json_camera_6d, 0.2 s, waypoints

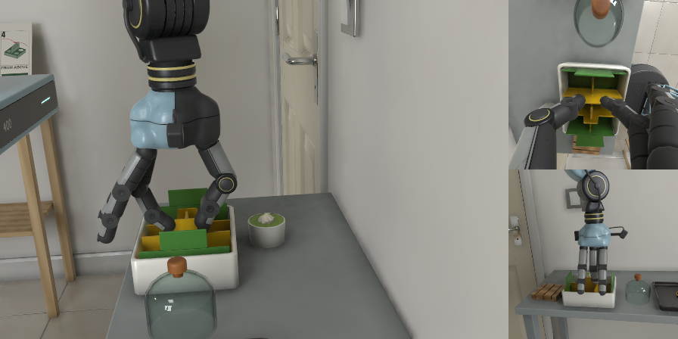R -95 63 768, 4 95 32, -100 6 -6, 24, tips 0 -26 176, 30 99 175, 0 22 178, -30 108 170. Camera 384, -4 -95 -32
{"arm": {"position": [-0.095, 0.063, 0.768], "rotation": [0.074, 0.318, -0.945, -0.997, 0.057, -0.058], "gripper": 0.024, "thumb": [0.000, -0.026, 0.176], "index": [0.030, 0.099, 0.175], "middle": [0.000, 0.022, 0.178], "ring": [-0.030, 0.108, 0.170]}}

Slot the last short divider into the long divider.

{"arm": {"position": [-0.094, 0.068, 0.770], "rotation": [0.073, 0.317, -0.946, -0.997, 0.059, -0.057], "gripper": 0.010, "thumb": [0.000, -0.015, 0.172], "index": [0.030, 0.099, 0.175], "middle": [0.000, 0.006, 0.172], "ring": [-0.030, 0.108, 0.170]}}
